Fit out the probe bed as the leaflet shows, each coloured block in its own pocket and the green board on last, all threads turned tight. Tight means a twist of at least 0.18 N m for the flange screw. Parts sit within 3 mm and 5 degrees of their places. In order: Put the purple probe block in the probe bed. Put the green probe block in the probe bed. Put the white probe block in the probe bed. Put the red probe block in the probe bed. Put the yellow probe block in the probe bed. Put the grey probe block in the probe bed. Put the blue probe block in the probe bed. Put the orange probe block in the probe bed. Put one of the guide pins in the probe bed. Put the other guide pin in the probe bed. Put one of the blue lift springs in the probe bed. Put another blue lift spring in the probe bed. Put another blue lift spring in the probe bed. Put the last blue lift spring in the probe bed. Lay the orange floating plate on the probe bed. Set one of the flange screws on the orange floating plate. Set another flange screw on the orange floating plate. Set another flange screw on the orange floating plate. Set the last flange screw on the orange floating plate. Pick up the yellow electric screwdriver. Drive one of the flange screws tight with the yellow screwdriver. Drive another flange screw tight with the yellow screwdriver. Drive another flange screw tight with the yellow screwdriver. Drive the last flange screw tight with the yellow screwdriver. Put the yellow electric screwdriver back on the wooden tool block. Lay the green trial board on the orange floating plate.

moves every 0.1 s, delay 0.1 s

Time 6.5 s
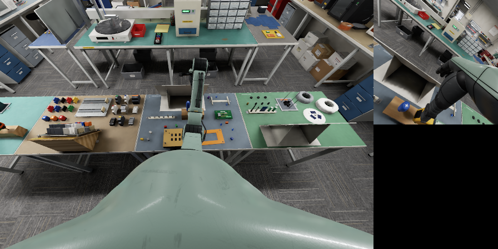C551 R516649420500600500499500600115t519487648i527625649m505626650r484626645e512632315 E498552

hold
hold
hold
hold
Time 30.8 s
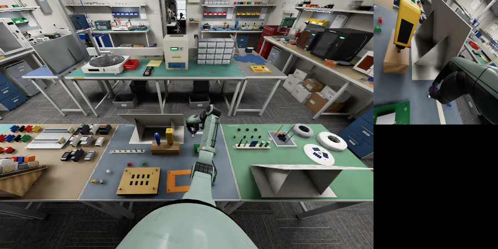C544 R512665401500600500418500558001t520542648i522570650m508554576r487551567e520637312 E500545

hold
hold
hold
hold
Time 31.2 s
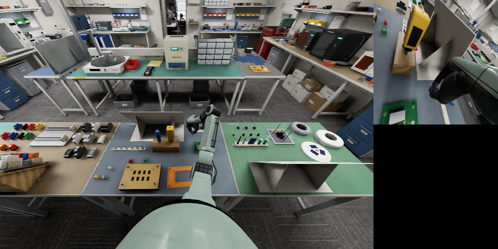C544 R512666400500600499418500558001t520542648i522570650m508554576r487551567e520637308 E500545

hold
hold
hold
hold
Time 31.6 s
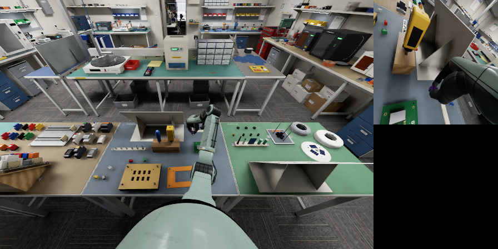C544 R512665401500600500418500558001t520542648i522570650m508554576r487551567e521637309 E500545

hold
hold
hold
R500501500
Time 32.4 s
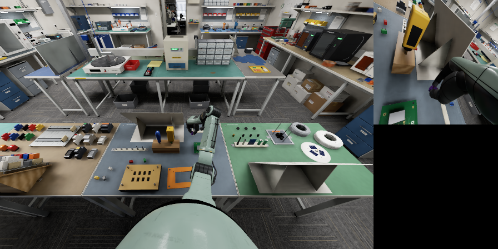C544 R512668401500600500418500558001t520542648i522570650m508554576r487551567e520638309 E500545

Re499489497
Re499487496
Rt502509498e499486496
Re499485496
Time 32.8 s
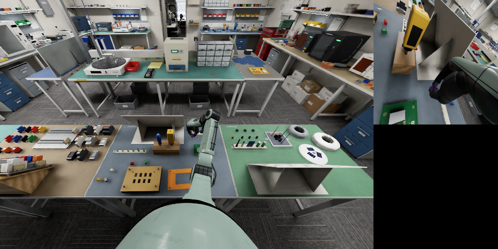C544 R512676401500600500418500558001t520542648i522570650m508554576r487551567e520639307 E500545

R500501500e499484496
Re499483496
Re499483496
Re499483496
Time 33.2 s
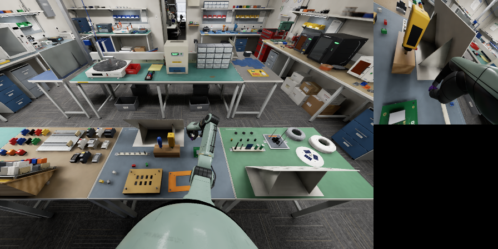C544 R512686401500600499418500558001t520542648i522570650m508554576r487551567e520642306 E500545

Re499483497
Re499483497
Re499483498
Re499483498
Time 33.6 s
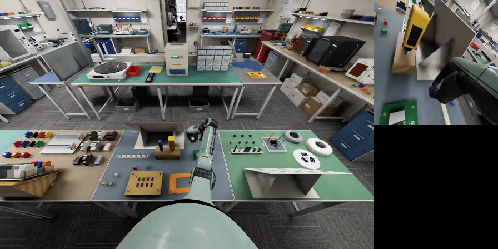C544 R512695401500600500418500558001t520542648i522570650m508554576r487551567e519642305 E500545

Re499482498
R500499499e500484499
Re500488499
Re500491499
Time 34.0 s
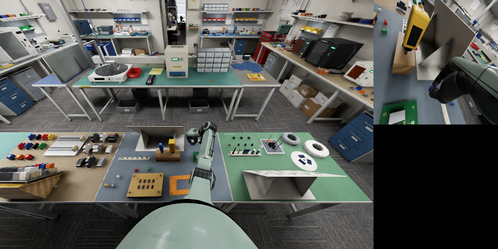C544 R512701401500600500418500558001t520542648i522570650m508554576r487551567e519642305 E500545

R500499500
Re500495500
hold
hold
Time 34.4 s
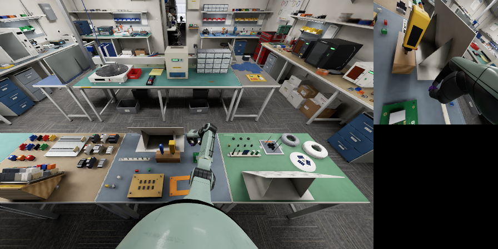C544 R512703401500600500418500558001t520542648i522570650m508554576r487551567e519641305 E500545

hold
hold
R497500493500499500500
R495500484500498500500
R491500473500496500500
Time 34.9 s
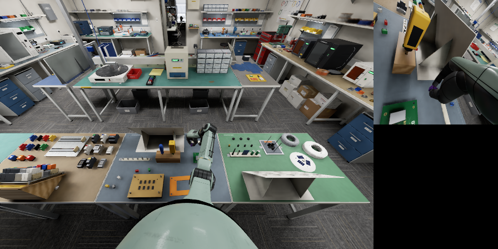C544 R511703398500600500418500557001t520542648i522570650m508554576r487551567e518644301 E500545

R488499463500495500500
R484500455500494500500
R481500450499493500500
R479500449499493500500
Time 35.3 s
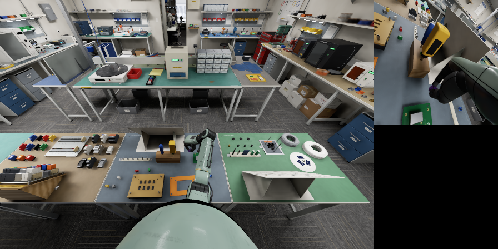C544 R506703381500600501413500550001t520542648i522570650m508554576r487551567e514655285 E500545

R478500451499493501500
R476501451499492501500
R473501452499492501500
R471501454499493500500
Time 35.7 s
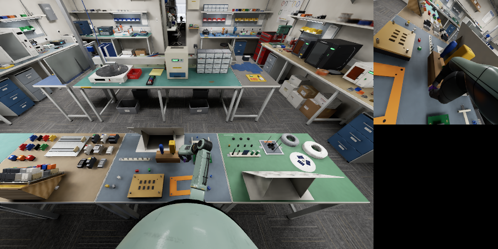C544 R494703357500600501408499539001t520542648i522570650m508554576r487551567e508662266 E500545

R469500456499493500500
R465500458499492501500
R462500461499492501500
R458501466499493501500
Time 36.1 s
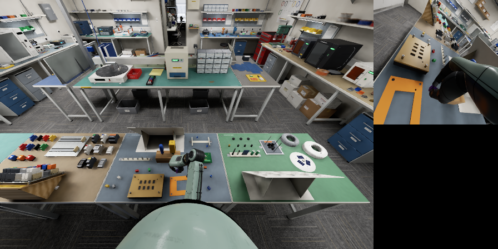C544 R481703340500600501405500530001t520542648i522570650m508554576r487551567e504665250 E500545

R454501471499493501500
R451500477499493501500
R449500483500493501500
R447500488500493501500
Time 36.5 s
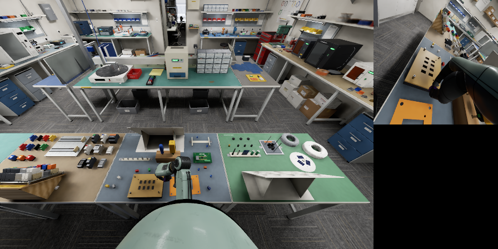C544 R461703328500600500402500520001t520542648i522570650m508554576r487551567e503665244 E500545

R446500490500493502500
R445503491500493502500
R447505492500493502500
R453509493500493502500
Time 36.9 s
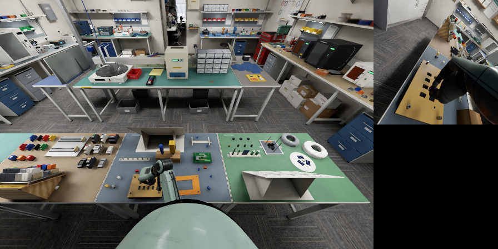C544 R434704322500600500400500507001t520542648i522570650m508554576r487551567e500665249 E500545

R462513494500495501500
R477514497500497501500
R490513499500498502500
R497509500
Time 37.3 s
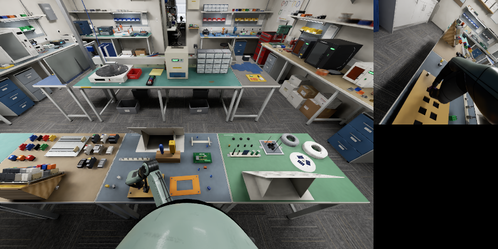C544 R424709320500600500400500502001t520542648i522570650m508554576r487551567e498664251 E500545

R499504500
hold
hold
hold
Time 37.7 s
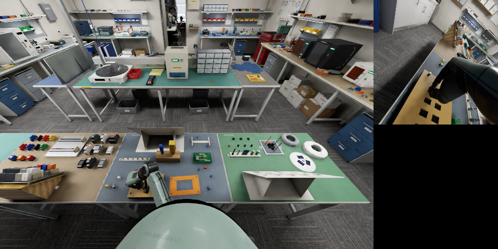C544 R423711320499600500400499501001t520542648i522570650m508554576r487551567e498664251 E500545

hold
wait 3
R501500500
hold
hold
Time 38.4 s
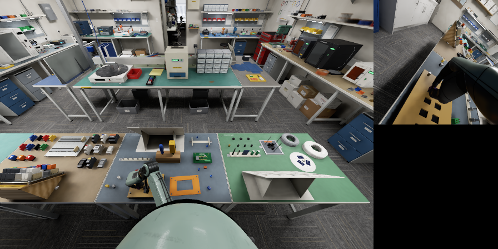C544 R423711320499600500400499501001t520542648i522570650m508554576r487551567e498664251 E500545

hold
R501501501500500502500
R502503502501499505500
R502504501
R501504500
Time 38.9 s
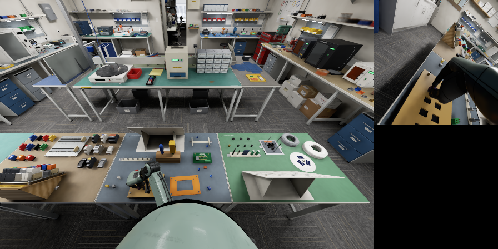C544 R424712321494600501400494500001t520542648i522570650m508554576r487551567e499664250 E500545

R500504500
R500504500
R500504500
hold
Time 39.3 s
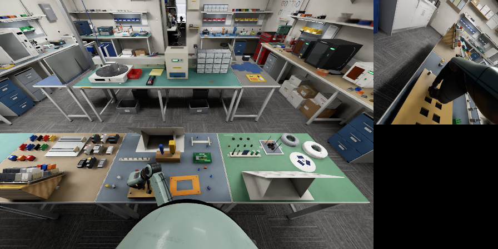C544 R423713321494600501400494501001t520542648i522570650m508554576r487551567e498664250 E500545

hold
R500500500
R500498500
R500496500
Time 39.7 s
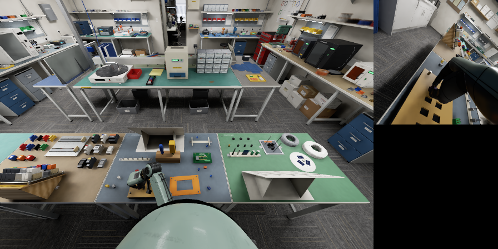C544 R423713321494600501400494501001t520542649i522570650m508554576r487551567e498664250 E500545

R500495500
hold
hold
R500500500
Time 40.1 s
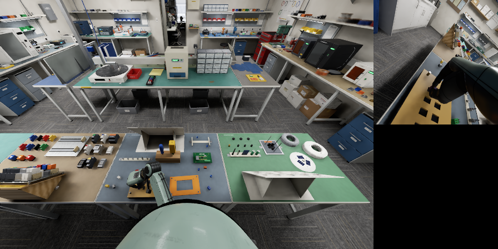C544 R423712321494600501400494500001t520542649i522570650m508554576r487551567e498664250 E500545

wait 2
R500500500499501500500
R500501499498501500500
R500503500
R500504500
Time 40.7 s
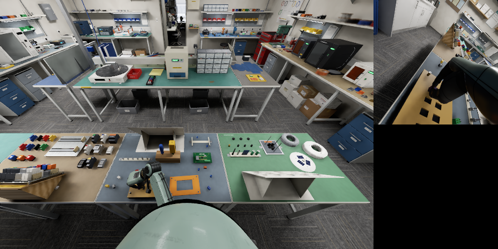C544 R423712321494600499400494501001t520542649i522570650m508554576r487551567e498664251 E500545

R500504500
R500504500
hold
hold
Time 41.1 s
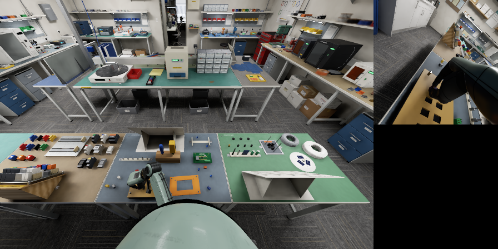C544 R423713321494600499400494501001t520542648i522570650m508554576r487551567e498664251 E500545

R500500500499500500500
R500497500
R500496500
R500496500
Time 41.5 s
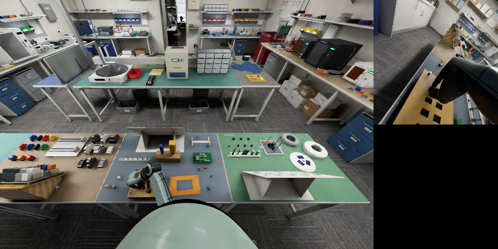C544 R423712321494600499400494502001t520542649i522570650m508554576r487551567e498664251 E500545

R500497500
hold
hold
hold
hold
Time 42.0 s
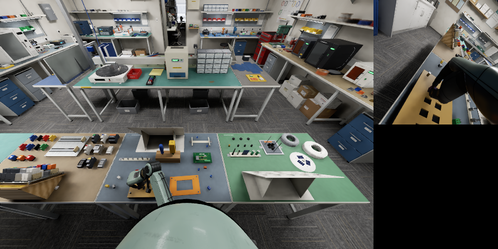C544 R423711321494600499400494502001t520542649i522570650m508554576r487551567e498664251 E500545

R500501500
R499502500501501500500
R499503500
R500503500
R500504500
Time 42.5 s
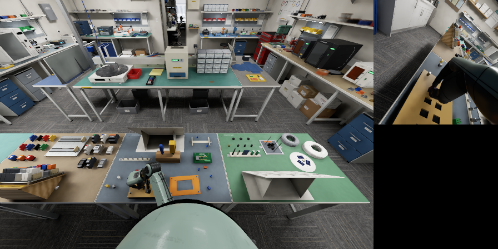C544 R423713321494600500400494502001t520542649i522570650m508554576r487551567e498664251 E500545

R500504500
hold
Rt500510497i501492498
hold
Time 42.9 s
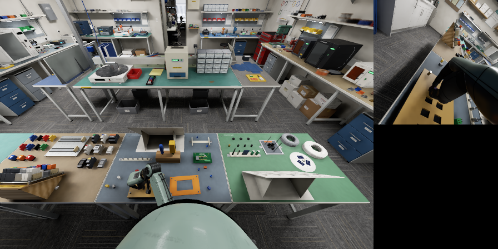C544 R423714321494600500400494502001t520542649i522570650m508554576r487551567e498664250 E500545

hold
R500501500t501505499i501496499
Rt501500500i500499500
R500501500t500499500i500500499
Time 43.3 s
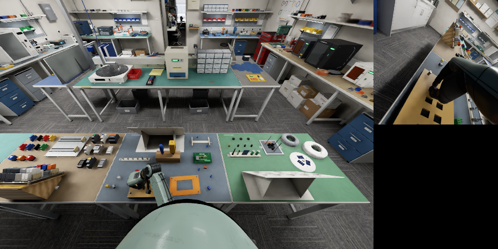C544 R423714321494600499400494502002t520542649i522571650m508554576r487551567e498664250 E500545

Rt500499500i500501500
Rt500499500
Rt500499500i500501500
Rt500495500i499505500m500500501r500500501
